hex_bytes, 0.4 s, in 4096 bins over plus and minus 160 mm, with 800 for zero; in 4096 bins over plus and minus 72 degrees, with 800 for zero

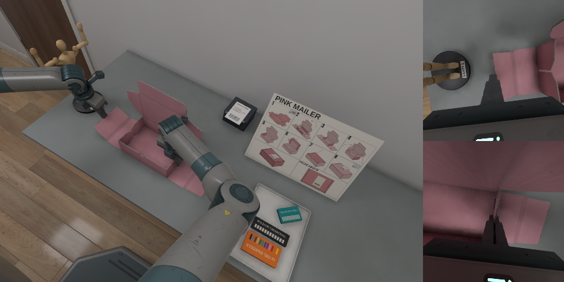R -53 896 465, 4 100 5, 86 -1 -51, 3. L -386 866 662, 8 98 17, 86 2 -50, 0. Base. Camera 918, 8 84 54, 100 -10 0

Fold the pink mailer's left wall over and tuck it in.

800800800800800800FF68339D674780875080EFFF800800800
